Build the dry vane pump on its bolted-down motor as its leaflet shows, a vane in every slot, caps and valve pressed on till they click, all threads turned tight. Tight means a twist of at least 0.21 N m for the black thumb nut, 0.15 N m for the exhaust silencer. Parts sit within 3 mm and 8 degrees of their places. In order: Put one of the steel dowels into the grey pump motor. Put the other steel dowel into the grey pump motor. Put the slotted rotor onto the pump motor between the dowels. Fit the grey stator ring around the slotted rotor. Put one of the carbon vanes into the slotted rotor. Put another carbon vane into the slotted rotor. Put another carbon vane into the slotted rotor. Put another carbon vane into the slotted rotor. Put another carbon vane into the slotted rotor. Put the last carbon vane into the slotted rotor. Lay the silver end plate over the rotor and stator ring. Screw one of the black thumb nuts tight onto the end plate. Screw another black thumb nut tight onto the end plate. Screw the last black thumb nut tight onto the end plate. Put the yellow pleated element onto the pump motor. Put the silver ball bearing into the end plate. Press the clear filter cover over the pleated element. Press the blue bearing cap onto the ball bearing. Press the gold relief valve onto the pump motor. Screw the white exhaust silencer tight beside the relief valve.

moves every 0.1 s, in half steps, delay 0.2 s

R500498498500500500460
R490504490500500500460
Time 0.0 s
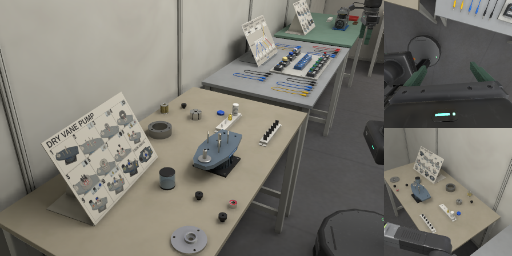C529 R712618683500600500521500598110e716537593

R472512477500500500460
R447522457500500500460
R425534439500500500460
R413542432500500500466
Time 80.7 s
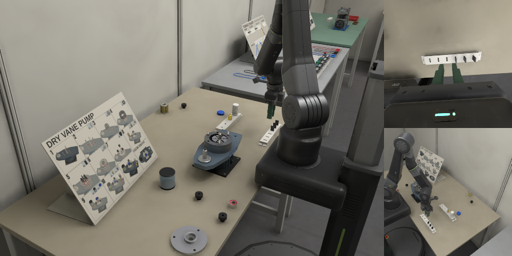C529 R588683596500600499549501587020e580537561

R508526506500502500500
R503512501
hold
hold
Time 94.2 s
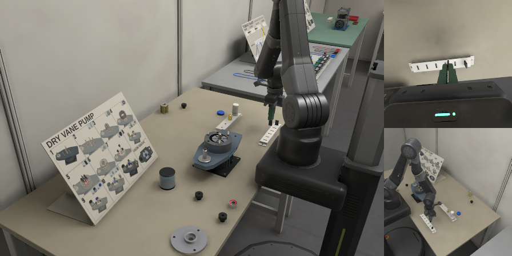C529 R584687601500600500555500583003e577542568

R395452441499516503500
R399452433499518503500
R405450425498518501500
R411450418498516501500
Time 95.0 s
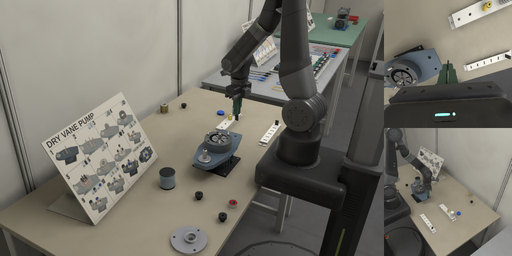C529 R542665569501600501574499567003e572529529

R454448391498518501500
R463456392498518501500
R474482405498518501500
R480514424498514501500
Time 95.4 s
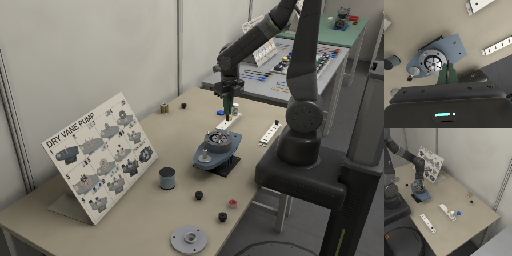C529 R532654546501600501583499556003e585526516

R485542450496508501500
R490558472
R496554489
R499542496
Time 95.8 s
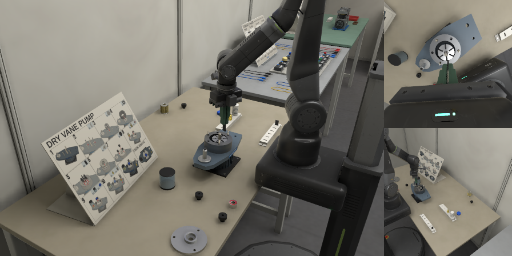C529 R529662534501600500587500550003e577527514

R502522499
hold
hold
hold
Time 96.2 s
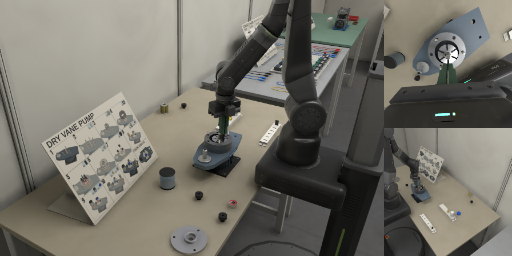C529 R529667533500600500587500550003e570528515

R500500500
hold
R500502500
R501504502
R501506502
R500508500
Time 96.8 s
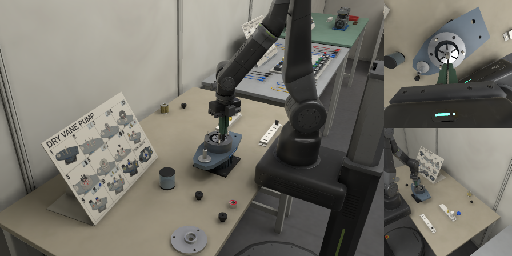C529 R529668533500600500587500550003e569528515

R500510500
R500512500
R502512499
R502510499
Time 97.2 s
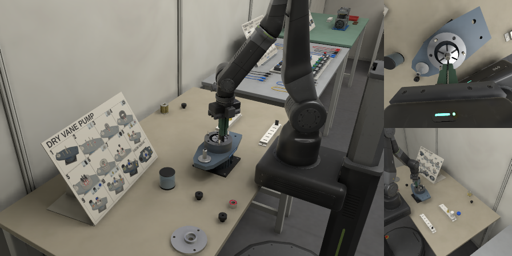C529 R529670533500600500587500550003e566529515

R500510500
R500512500500500500500
R500512500
R500510500
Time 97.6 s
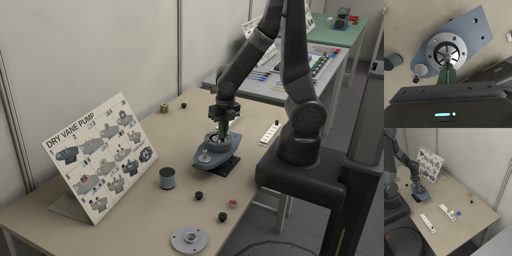C529 R529672533500600500587500550003e564530515

R500510500
R500510500
R500510500
R500508500
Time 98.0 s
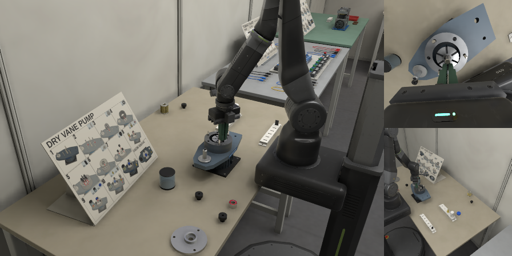C529 R529675533500600500587500550003e559531515

hold
hold
hold
R502498499500500500510
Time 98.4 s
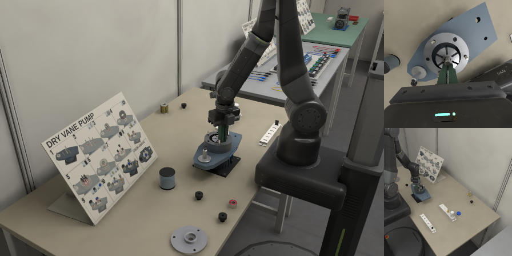C529 R529676533500600500587500550003e558531515

hold
hold
R500500500
hold
hold
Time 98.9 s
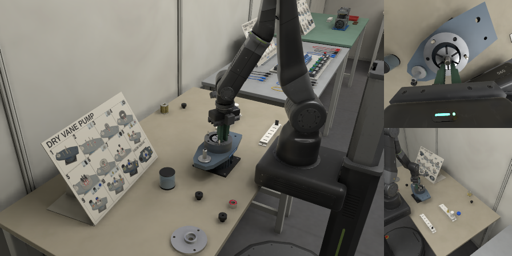C529 R529676533500600500587500550013e558531515

R503488501
R505466502
R520452521
R550454555500496500500
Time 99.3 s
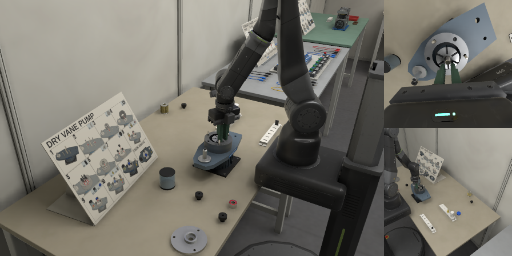C529 R529672533500600500587500550013e563530515

R572470581500488500507
R582496592500480500500
R585516594502478499500
R585526594502478499500
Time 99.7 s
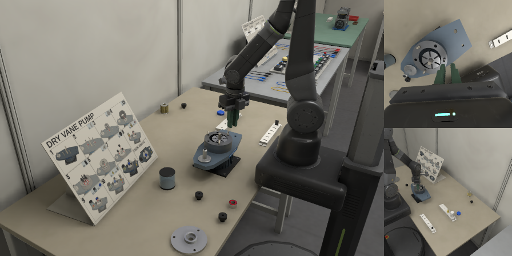C529 R540666546499600499583501556014e576527518

R585528594501480497500
R583528594503482497500
R585530594504482499500
R585530594502482499500
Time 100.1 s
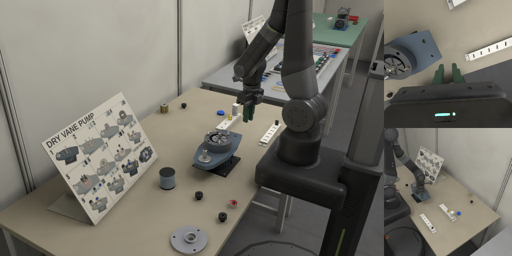C529 R561672570499600499572501569020e574529534

R585528595501482497500
R585528594503482497500
R584530592503484497500
R584528592501484497500
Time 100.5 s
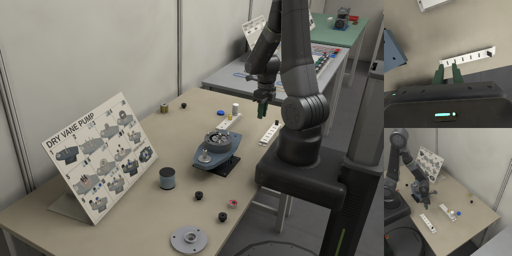C529 R580678591499600499562501578020e577535554

R578528585502482499500
R564528569502484499500
R547528551501488497500
R529528530
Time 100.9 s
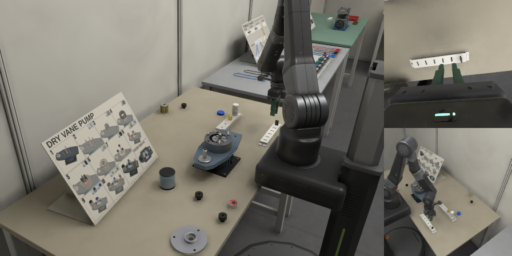C529 R596685609499600499552501585020e586542571

R513524514
R504510507
hold
hold
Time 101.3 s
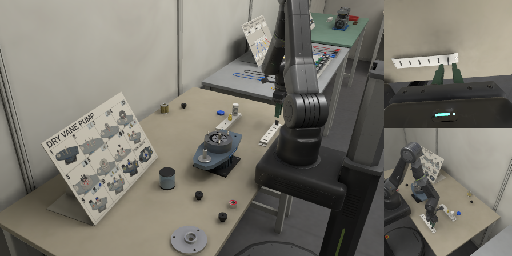C529 R600689614500600500550500587020e588546577

hold
R499516496
R499530496
R499532498
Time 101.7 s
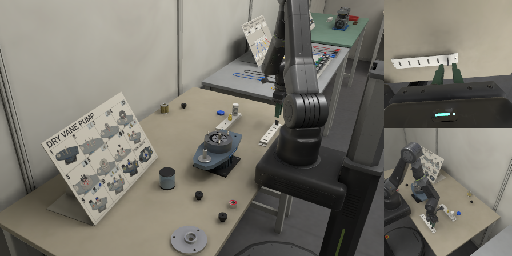C529 R600691614500600500550500587020e587547578

R499524498
R499514498
hold
hold
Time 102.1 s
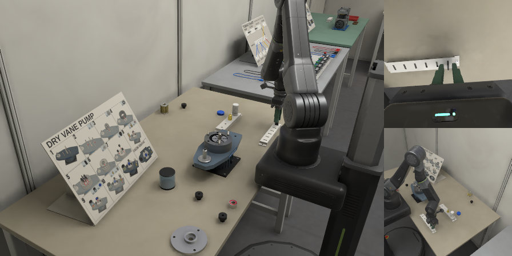C529 R600696614500600500550500587020e587551583

R501498497500500500480
hold
hold
hold
hold
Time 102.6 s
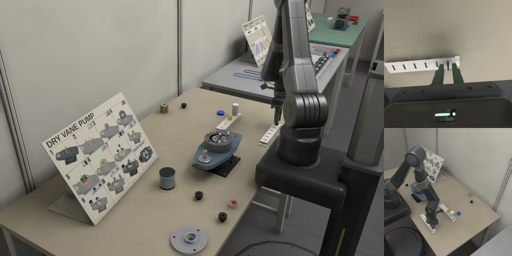C529 R600696614500600500550500587018e587551583

hold
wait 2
R499476498
R494450494
R472434467500496500500
